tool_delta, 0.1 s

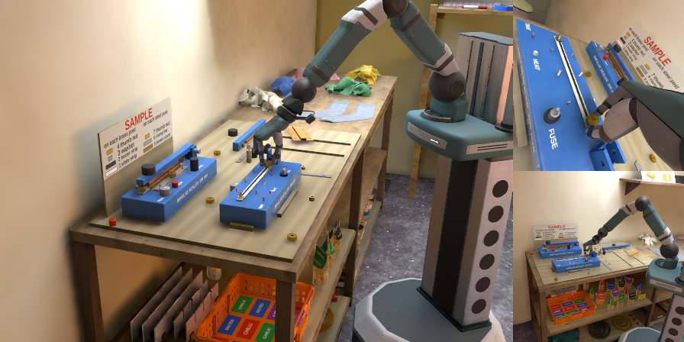R 38 604 1596, 0 100 0, -96 0 -27, 11, tips 15 27 124, 15 63 128, 6 44 74. Base. Camera 701, 0 37 93, 100 -1 0

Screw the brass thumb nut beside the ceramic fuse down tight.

R500499500500500500489t500506499i502485497m500500500 B500500500
